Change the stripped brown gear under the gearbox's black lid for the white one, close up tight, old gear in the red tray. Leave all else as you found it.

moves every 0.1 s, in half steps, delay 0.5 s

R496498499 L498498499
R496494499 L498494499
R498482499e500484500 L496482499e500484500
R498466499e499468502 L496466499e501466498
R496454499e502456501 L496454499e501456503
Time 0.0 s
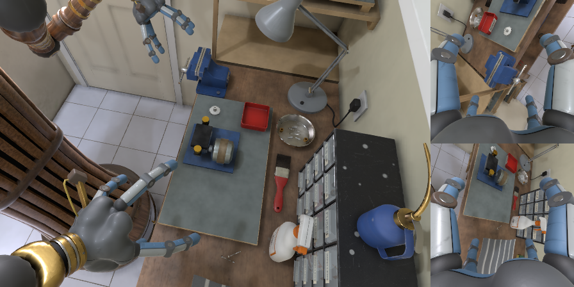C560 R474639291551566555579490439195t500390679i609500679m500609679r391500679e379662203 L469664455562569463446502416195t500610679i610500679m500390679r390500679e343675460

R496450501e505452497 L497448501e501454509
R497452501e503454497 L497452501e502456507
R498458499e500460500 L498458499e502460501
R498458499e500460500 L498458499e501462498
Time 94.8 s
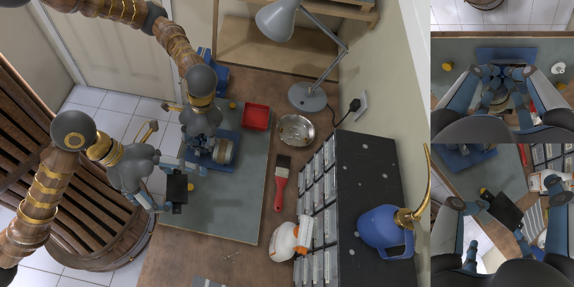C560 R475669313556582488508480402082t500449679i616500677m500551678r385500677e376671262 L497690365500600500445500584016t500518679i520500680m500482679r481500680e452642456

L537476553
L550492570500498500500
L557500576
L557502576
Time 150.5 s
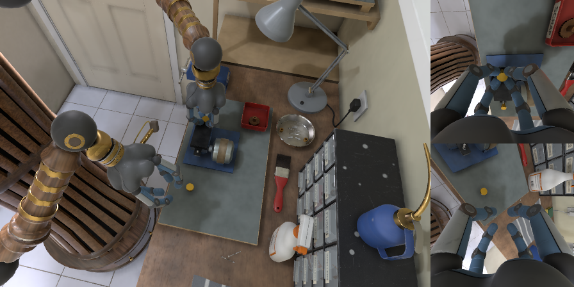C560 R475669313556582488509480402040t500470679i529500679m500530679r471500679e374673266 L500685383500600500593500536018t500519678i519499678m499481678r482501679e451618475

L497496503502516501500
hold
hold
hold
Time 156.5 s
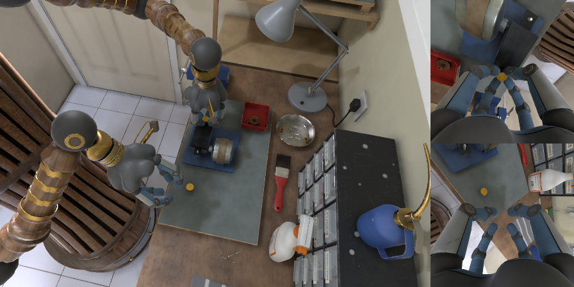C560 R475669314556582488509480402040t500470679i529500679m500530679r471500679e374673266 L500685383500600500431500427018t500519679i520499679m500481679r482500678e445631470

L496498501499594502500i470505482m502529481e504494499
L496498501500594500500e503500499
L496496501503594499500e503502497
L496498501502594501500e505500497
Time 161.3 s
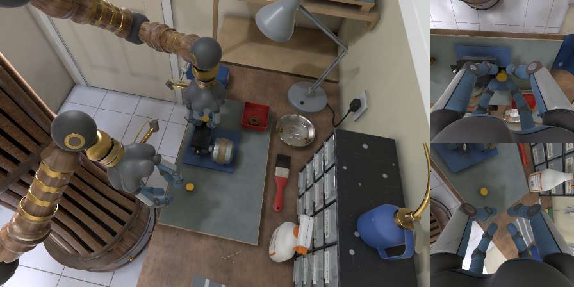C560 R475669313556582488509480402040t500470679i529500679m500530679r471500679e374673266 L500685383500600500428500570031t500526679i526500679m500475679r474500679e436652456

L496498499501406498500e502498501
L496498499501406498500e502498501
L496498499500408500500e501498503
L498498499498408499500e500500500
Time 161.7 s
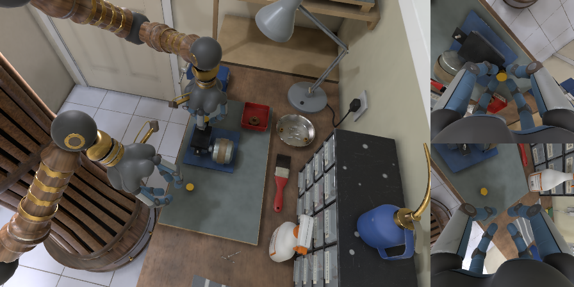C560 R475669314556582488509480402040t500470679i529500679m500530679r471500679e374673266 L500685383500600500400500505031t500526679i526500679m500475679r474500679e436652455

L498498499498408499500e500500500
L496498501500408500500e502498501
L496498501500408500500e502498501
L498498499500408500500e502500501
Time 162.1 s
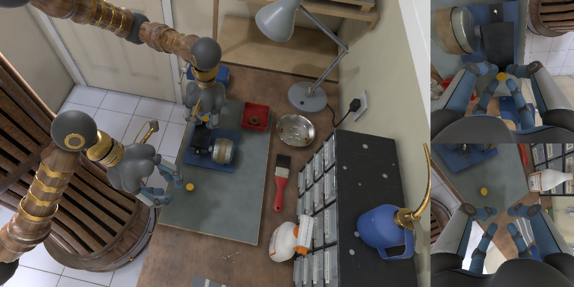C560 R475669314556582488509480402040t500470679i529500679m500530679r471500679e374673266 L500685383500600500422500437031t500526679i526500679m500475679r474500679e436652456

L498498499500414500500e503500499
L496498499501448498500e502498501
L496498499501484498500
L498498499500498500500
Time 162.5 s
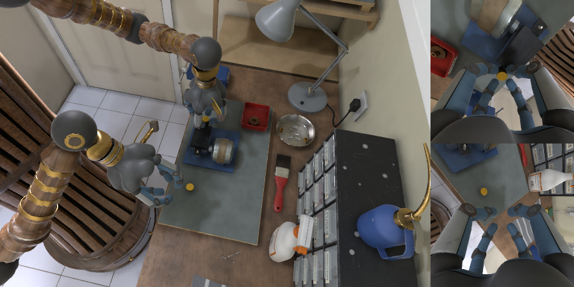C560 R475669314556582488509480402040t500470679i529500679m500530679r471500679e374673266 L500685383500600500483500401031t500526679i526500679m500475679r474500679e436652456

L498498499
R498498499500498500500 Lt500497500i497500500m500502500r503500500
R503498503491482508500 Lt500495500i495500500m500504500r506500500e506490508
R508498509480464516500 Li495500500m500505500e509480516
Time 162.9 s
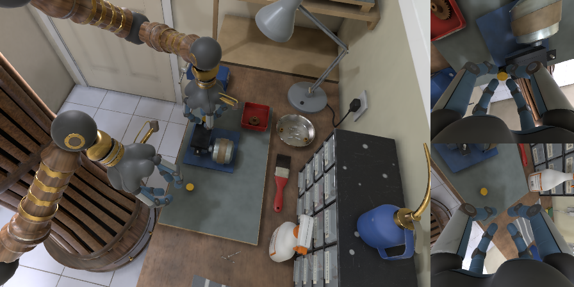C560 R475669314556582488509480402040t500470679i529500679m500530679r471500679e374673266 L500685383500600500524500403031t500526679i526500679m500475679r474500679e436652456

R515500513472446527500 L498498499500502500500t500495500i495500500m500505500r506500500e511478518
R518502516468432532500 L497498501500504500500t500501500i499500500m500505500r506500500e509480516
R520504517470424532500 L497498501500506500500t500501500m500505500r501500500e508484513
R517510518472422533500 L496498501500514500500t500495497i492500496m500506496r508500495
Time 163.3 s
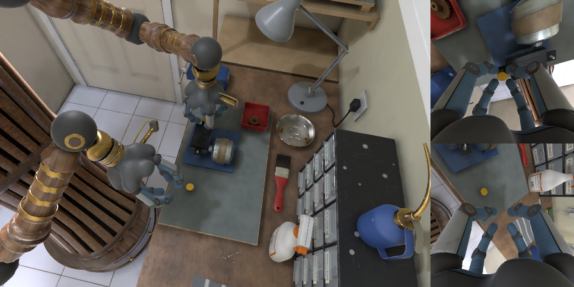C560 R476669314555583489515478404040t500470679i529500679m500530679r471500679e376672264 L500685383500600500524500403027t500523679i524500679m500476679r476500679e436651456

R518516516477422532500 L496500499500532500500t500486493i481500490m500516490r519499488
R520520517481420532500 L498498499500550500500t500480489i473500484m500523484r526499483e510482514
R518524516486418529500 L497496501500574500500i473502484m501524485r526499484
R518530516490418528500 L496496501500592500500t500480489i471502482m502526483r529499482
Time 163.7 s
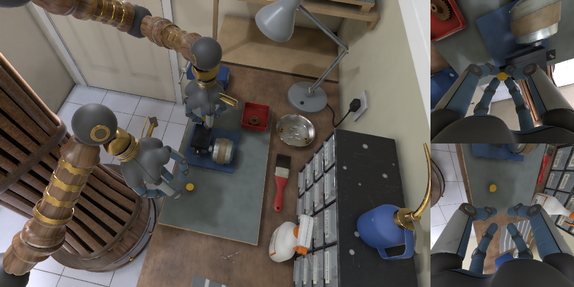C560 R480670318540591492563466430040t500470679i529500679m500530679r471500679e393659256 L500685383500600500522500402023t500523679i522500680m500480680r480501681e438647460

R517536518495418528500e546448496 L496496501500600500500i472503482
R518540516497420527500e545446498 L496496501500602500500r528500482
R515534513501432522500e542444493 L496496501500602500500t500481489i471504482
R509524510504452514500e534452494 L496496499499602502500
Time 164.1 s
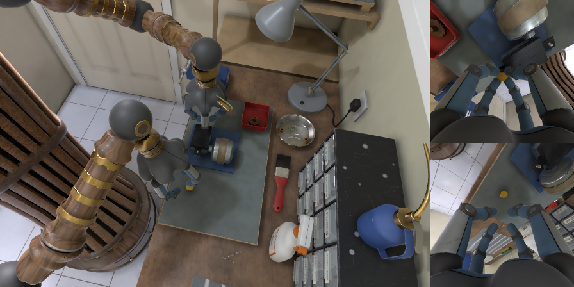C560 R484675322521598495597478487040t500470679i529500679m500530679r471500679e407646252 L500685383500600500483500402018t500520678i520498679m499481678r482500679e441642464

R503510503503474505500 L496496499499600502500
R496502499502492501500 L496496501500596500500e519460513
R494498498 L494496500500592500500e508488503
L494496500500592500500e503498499
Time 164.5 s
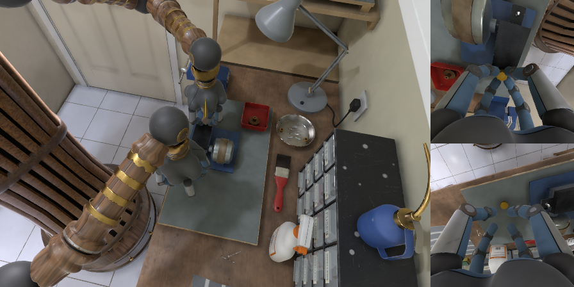C560 R488684326503600499589498545040t500470679i529500679m500530679r471500679e417634251 L500685383500600500418501443018t500519678i520498679m499481678r482500679e447627472

L496496501500594500500i472506482m503527483e503500499
L494496500500594500500e503502497
L494496500502592501500e503502497
L494496500502592501500e506500496
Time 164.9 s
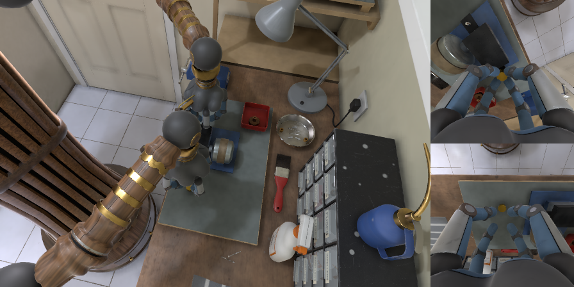C560 R488686326500600500583500555040t500470679i529500679m500530679r471500679e418632250 L500685383500600500401500514018t500519678i520498679m499481678r482500679e451618475

L494496500502594501500e505500497
L494496500500594500500e503502497
L494496500500592500500e501502498
L493496502500592500500e501502498
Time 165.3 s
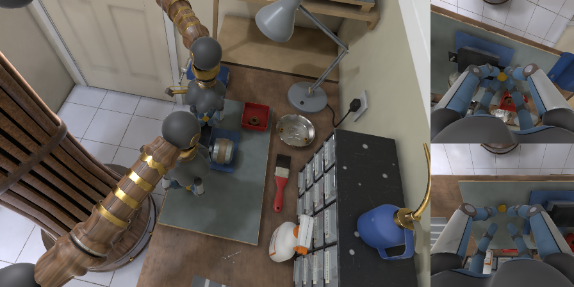C560 R488685326500600500584500555040t500470679i529500679m500530679r471500679e418632250 L500685383500600500435500576018t500519678i520498679m499481678r482500679e451618475

L493496502502592501500e503502497
L493496502502592501500i472506482m504527483e503504497
L495496503500594500500e503500499
L495496503500594500500e502500501
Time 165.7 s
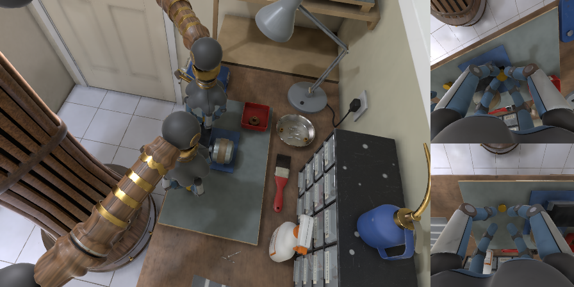C560 R488686326500600500584500555040t500470679i529500679m500530679r471500679e418632250 L500685383500600499502501600018t500519678i520499679m499481678r482500679e451618475

L495496503501592498500e501500498
L495496503500592500500e501502498
L495496503502592501500e503502499
L495496503502592501500i472507482m505526483r528497482e503504497
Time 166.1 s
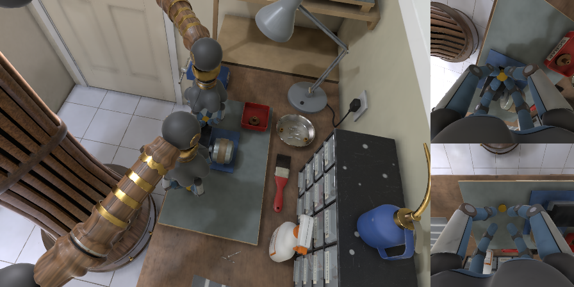C560 R488686326500600500584500555040t500470679i529500679m500530679r471500679e418632250 L500685382500600500568500573018t500519678i520499679m499481678r482500679e451618475

L497496503500594500500e503500499
L497496503500588500500e503498499
L497496503503552499500
L497496503503516499500
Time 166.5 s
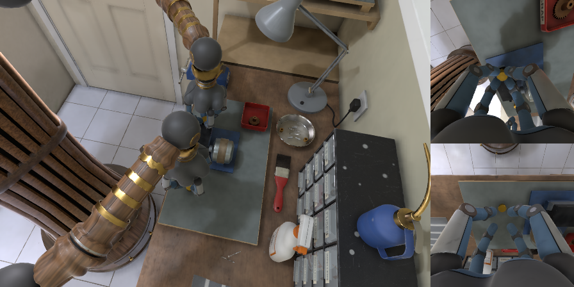C560 R488686326500600500584500555040t500470679i529500679m500530679r471500679e418632250 L500685382500600500599500511018t500520679i520499679m500482678r482501678e451618475

hold
hold
R497518501 Lt500485492i477504487m502520488r521499488e496518492
R499538502 L499496504500496500500t500495497i492501496m500507496r507500496e491528489
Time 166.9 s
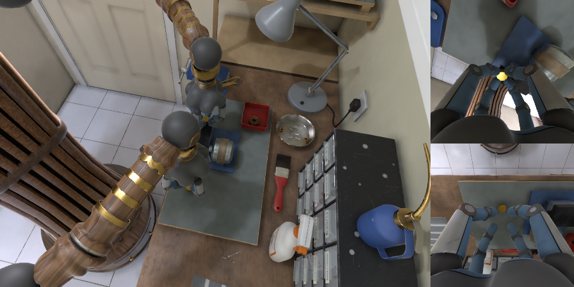C560 R488685326500600500584500555040t500470679i529500679m500530679r471500679e418632250 L500685383500600500588500453018t500520679i520500679m501482678r482501678e451618475

R497552501 L499496504500490500500t500501500i500499500m499500500r499501500e494522492
R497556501 L499496504502480501500t500501500i501499500m499499500r499501500e499516491
R497548501 L497498501502464501500t500501500i502499500m500498500r499501500
R498532499 L498498499500448500500t500501499i503500499m500497499r499501499
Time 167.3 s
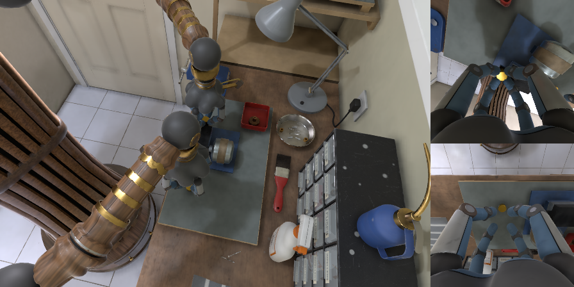C560 R488687326500600500584500555040t500470679i529500679m500530679r471500679e418632250 L500685382500600500588500452018t500520679i521501679m502482678r482500678e450619475

R496516499 L498498499500426500500t500503499i504500500m500496500r498501499
L498498499503408499500t500503499m500497500r498501499e479562470
L498498499503400499500t500502500r498501499
L496498499500398500500i501500500
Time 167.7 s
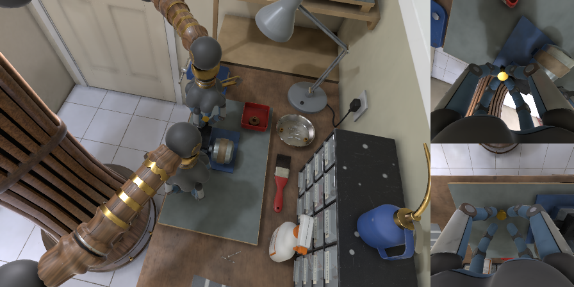C560 R489699327500600500584500555040t500470679i529500679m500530679r471500679e416636252 L500685383500600500594500466023t500523679i522500679m501480678r479499679e448624473

L496500499500398500500
L496500499502398501500m500499500r499500500e475568449
L496498499502402501500m499499501r499499501
L498498499503406499500m499498501e490536467
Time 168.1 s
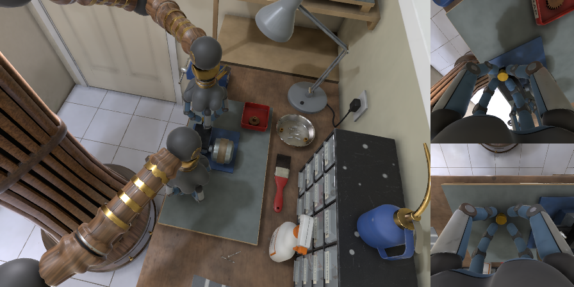C560 R489701327500600500584500555040t500470679i529500679m500530679r471500679e415637252 L500685383500600500595500532029t500526678i525500679m501477678r477500678e443636467

L498498499503408499500e501508490
L496498499500408500500e504498499
L496498499500408500500e506498502
L498498499500408500500e506498500
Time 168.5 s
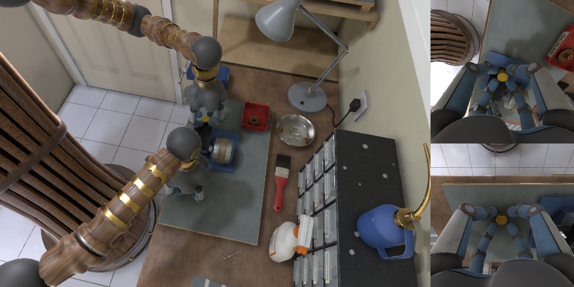C560 R489701327500600500584500555040t500470679i529500679m500530679r471500679e415637252 L500685383500600499544501590030t500526679i526500679m501476678r476500678e436651457

L498498499500408500500e504498499
L496498499500408500500e503498499
L496498499500408500500e502498501
L496498499500408500500e504498501
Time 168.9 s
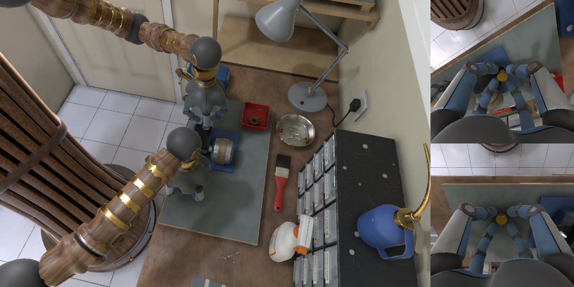C560 R489701327500600500584500555040t500470679i529500679m500530679r471500679e415637252 L500685383500600500474500597031t500526679i526500679m500475679r475500679e436652456

L497498501500408500500e504500501
L497498501500408500500e502500501
L498498499500406500500e502498501
L496498499500406500500e502498501
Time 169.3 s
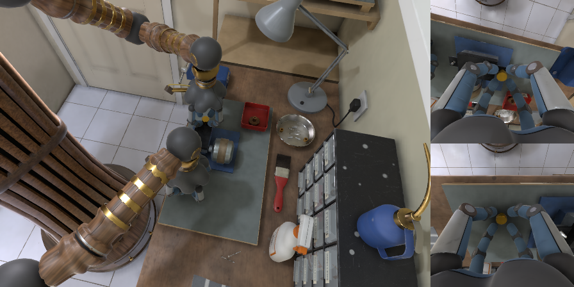C560 R489701327500600500584500555040t500470679i529500679m500530679r471500679e415637252 L500685383500600500417500556031t500526679i526500679m500475679r475500679e436652455

L496498499501408498500e502500501
L496498499501408498500e502500501
L496498499500408500500e502500501
L498498499498408499500e502498501
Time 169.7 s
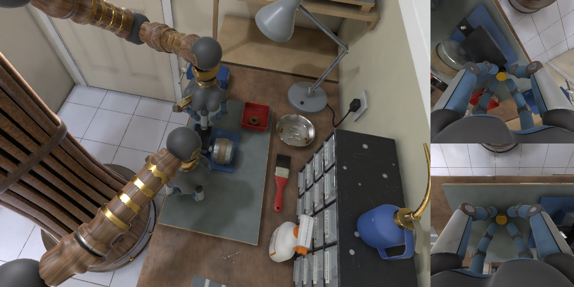C560 R489701327500600500584500555040t500470679i529500679m500530679r471500679e415637252 L500685383500600500401500486031t500526679i526500679m500475679r475500679e436652456

L498498499498408499500e502500501
L496498501500408500500e504500499
L496498499500408500500e504498499
L498498499501414498500e503498499
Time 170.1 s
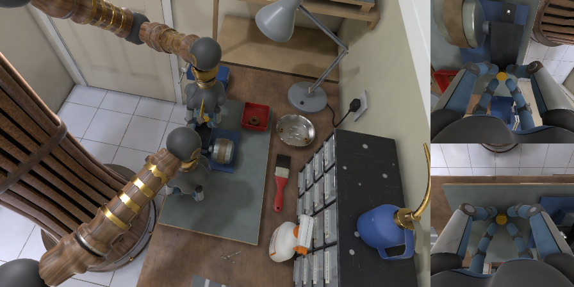C560 R489701327500600500584500555040t500470679i529500679m500530679r471500679e415637252 L500685383500600500435500424031t500526679i526500679m500475679r475500679e436652455

L498498499501448498500e503498499
L496498499500482500500
hold
hold
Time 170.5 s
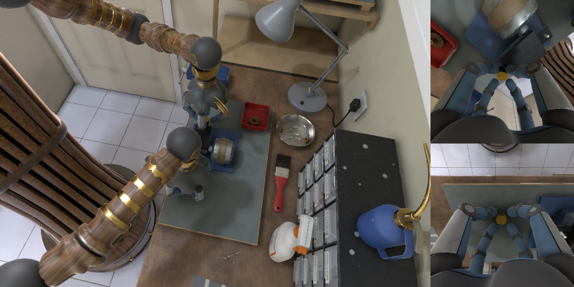C560 R489701327500600500584500555040t500470679i529500679m500530679r471500679e415637252 L500685383500600500501500400031t500526679i526500679m500475679r475500679e436652456

L497498501500502500500t500497500i497500500m500503500r503500500e509488511
Lt500495500i495500500m500505500r505500500e513480517
L496498499500502500500i495500500m500505500r505500500e513478517
L496498499500504500500t500495500i494500500m500506500r506500500e511478516
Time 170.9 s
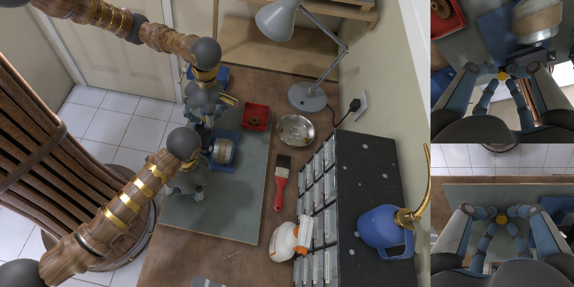C560 R489701327500600500584500555040t500470679i529500679m500530679r471500679e415637252 L500685383500600500525500403031t500526679i526500679m500475679r475500679e436652455

L497498501500508500500t500501500i499500500m500506500r506500500e509484511
L496498501500514500500t500499500i497500499m500502499r502500499e508488509
L496500499500530500500t500491495i487500493m500512493r513500493
L498500499500550500500t500483490i476500485m500521486r522500485e510480514
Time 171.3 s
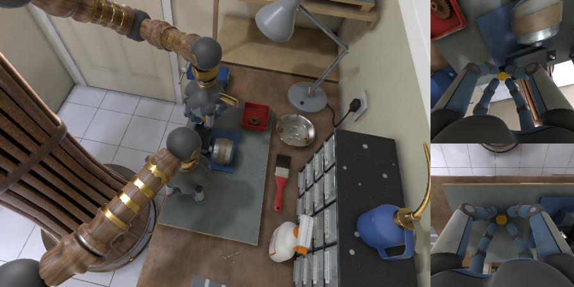C560 R489701327500600500584500555040t500470679i529500679m500530679r471500679e415637252 L500685383500600500524500403024t500522679i522500679m500478679r479500679e437649458

L498498499500574500500t500479487i469501480m501528481r528500481
L496496499500592500500t500481488i471502481m502527482
L496496499500600500500t500481489
L496496499500602500500e532432536
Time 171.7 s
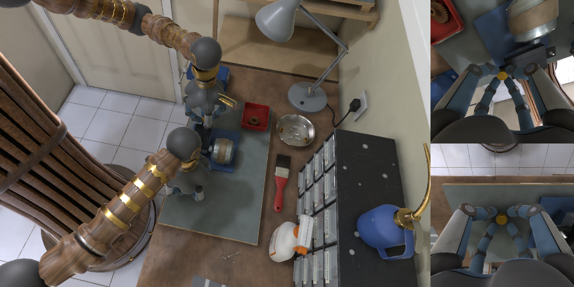C560 R489701327500600500584500555040t500470679i529500679m500530679r471500679e415637252 L500685383500600500510500401021t500521679i521499680m500481679r481500679e439645461

L496496501500602500500i471503482
L496496501499602502500
L496496499499598502500
L494496498500596500500e521458513
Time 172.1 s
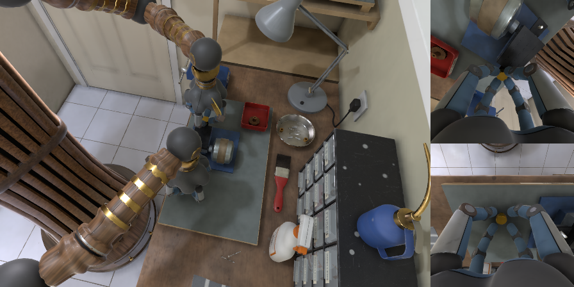C560 R489701327500600500584500555040t500470679i529500679m500530679r471500679e415637252 L500685383500600501447501415018t500519678i520499679m499482678r482500678e444635468

L494496500500594500500i472505482m504527482r527499482e509482505
L494496500499592502500e503498499
L494496500499592502500e503500499
L494496500500594500500e503502499
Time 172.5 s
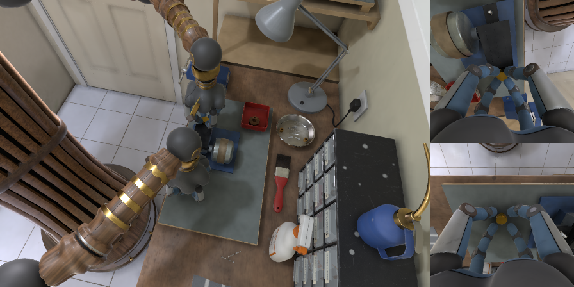C560 R489701327500600500584500555040t500470679i529500679m500530679r471500679e415637252 L500685383500600500403500478018t500520678i519498678m499482678r482500678e450621474

L494496500502594501500i472507482m505527482e503504499
L494496500502592501500e504504495
L494496500502592501500e503502499
L493496502500594500500e503500499
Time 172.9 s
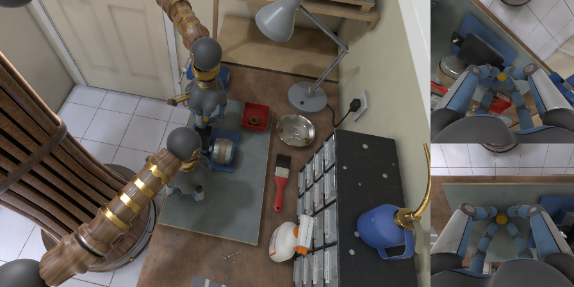C560 R489701327500600500584500555040t500470679i529500679m500530679r471500679e415637252 L500685383500600499412500548018t500519678i519498678m498482678r482500678e451618475

L493496502500594500500e503500499
L493496502502592501500e503502497
L495496503503592499500e503502497
L495496503500592500500e503500499
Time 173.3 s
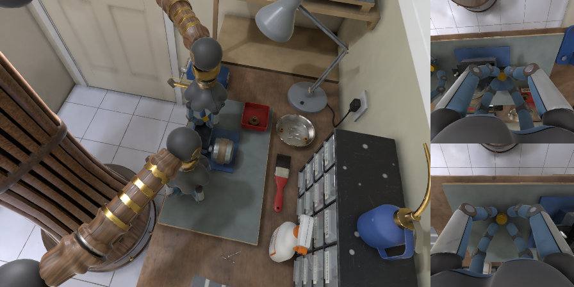C560 R489701327500600500584500555040t500470679i529500679m500530679r471500679e415637252 L501685383500600500466500594018t500519678i520499678m499482678r482500678e451618475

L495496503500592500500i472506482m506526483r527497482e501502498
L495496503502594501500e503502497
L495496503503594499500e503502497
L497496503501592498500e501500498
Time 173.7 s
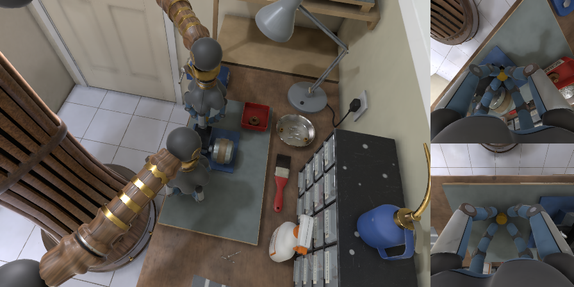C560 R489701326500600500584500555040t500470679i529500679m500530679r471500679e415637252 L500685382500600500537500593018t500520678i519499678m499482678r482500678e451618475

L497496503500592500500e501500498
L497496503502594501500i473509482m509526483r527494482e503502497
L497496501502594501500e505502497
L497496501500588500500e503500499
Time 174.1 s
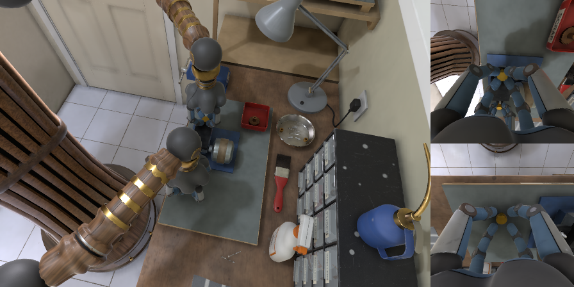C560 R489701327500600500584500555040t500470679i529500679m500530679r471500679e415637252 L500685382500600500589500545018t500520678i519499678m498482678r482501678e451618475

L497494503500554500500i473513482m512525483r526490483
L497494503500520500500t499481489i473517483m515525484r526486484
Lt499481489i474519483m517524484r525484484
Lt499481488i473521482r525483483
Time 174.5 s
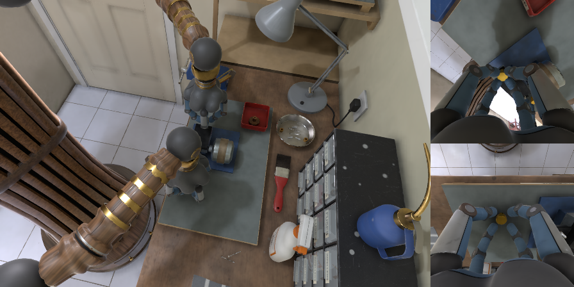C560 R489701327500600500584500555040t500470679i529500679m500530679r471500679e415637252 L500685383500600500597500475017t500520678i519496678m496483678r482504678e451618475

Rt500503500i497500500m500497500r503500500 Lt499485491i477513486m509519488r520492487e499508496
Rt500505500i495500500m500495500r505500500 Lt500494497i492504496m503506497r507500497e496516492
Rt500505500i495500500m500495500r505500500 Lt500500499i499497499m497499500r499507500e494522492
Rt500505500i495500500m500495500r505500500 Lt500500499i500498499m498498500r499504500e492526491
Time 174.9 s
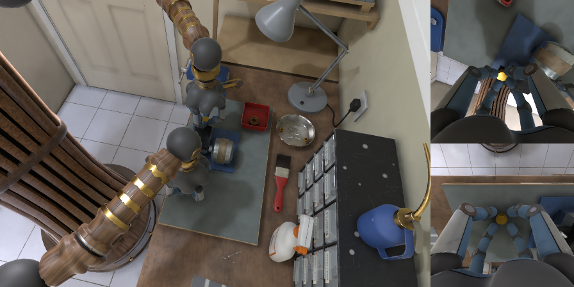C560 R489701327500600500584500555040t500470679i529500679m500530679r471500679e415637252 L500685382500600500588500453017t500520678i519493678m494484677r483506678e451617475

Rt500505500i495500500m500495500r505500500 Lt500501499i501498499m498498499r499504499e491528489
Rt500505500i495500500m500495500r506500500 Lt500501500i502499500m500498500r499503499e491526489
Rt500505500i494500500m500494500r506500500 Lt500505500i506501500m501493500r495503499e494526487
Rt500503500i494500500m500494500r503500500 Lt500506500i506504500m504492501r493499499e494526487
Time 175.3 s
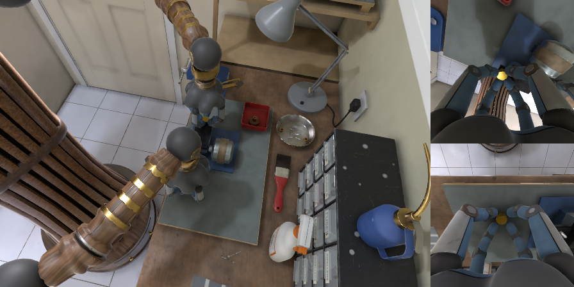C560 R489701327500600500584500555032t500475679i526500679m500526679r475500679e415637252 L500685383499600500588500452019t500522679i520495679m495483678r482501678e450621474

R498496499500498500500t500504498i494500497m500494497r507500497 L496496499i505505501m505493501r493496500e494524487
R498482499500490500500t500512493i483500490m500483490r518500489 L496480499t500501500i503504501r496496501e503508492
R496464499500478500500t500518489i475500483m500475483r527500483 L498460499501498498500i502503501m503498501r499497501e511492497
R496444499500448500500t500514491i480500487m500480487r522500486 L501444504501492496500e515484501
